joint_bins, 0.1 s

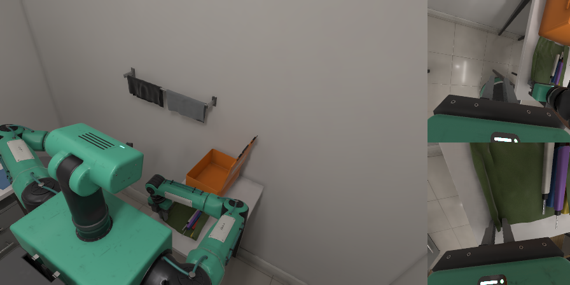R joints 70 -1 -98 91 70 -93 94, 438 112 18, 1 -17 -99, 1 -99 17, 16. L joints 88 78 -101 131 -105 62 -122, 460 312 140, 25 -20 -95, 0 -98 21, 20. Torso joints 653. Base. Camera -138 -368 1063, 72 33 -61, 49 -87 10

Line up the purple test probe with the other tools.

128 127 128 127 128 128 128 44 128 128 128 128 128 128 128 47 128 128 128 128
